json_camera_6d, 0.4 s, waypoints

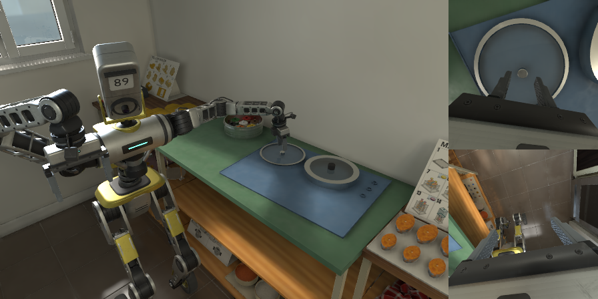R -343 90 761, 4 87 49, -78 33 -53, 110. L 293 -20 1560, 20 83 53, 28 46 -84, 48. Base. Camera 1641, -4 -87 -49
{"right": {"position": [-0.343, 0.090, 0.761], "rotation": [0.629, 0.362, -0.688, -0.776, 0.333, -0.535], "gripper": 0.110}, "left": {"position": [0.293, -0.020, 1.560], "rotation": [0.938, -0.318, 0.140, 0.283, 0.464, -0.839], "gripper": 0.048}, "base": [0.000, 0.000, 0.000]}

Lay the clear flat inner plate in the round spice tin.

{"right": {"position": [-0.343, 0.090, 0.761], "rotation": [0.629, 0.362, -0.688, -0.776, 0.333, -0.535], "gripper": 0.110}, "left": {"position": [0.295, 0.011, 1.579], "rotation": [0.938, -0.317, 0.140, 0.282, 0.465, -0.839], "gripper": 0.048}, "base": [0.000, 0.000, 0.000]}
